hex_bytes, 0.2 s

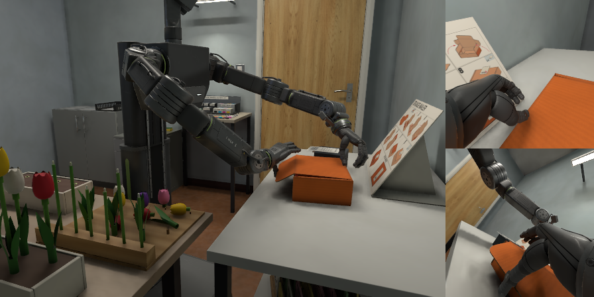R 206 287 1045, 49 64 59, 53 -76 37, 81, tips 13 -16 100, 17 89 104, 3 89 105, -10 90 102, -24 88 86. L 395 273 974, -25 90 -37, -74 7 67, 21, tips 11 -25 104, 18 -58 105, 4 -58 105, -10 -59 102, -24 -60 92. Base. Camera 413, 0 23 97, 100 0 0

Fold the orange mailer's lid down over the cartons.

7A98C579F7CA73A89905C8008008008008008008008008008008008008008008007F97F47F1800800800AB97F780F802800800800800800800800800800800800800800800800
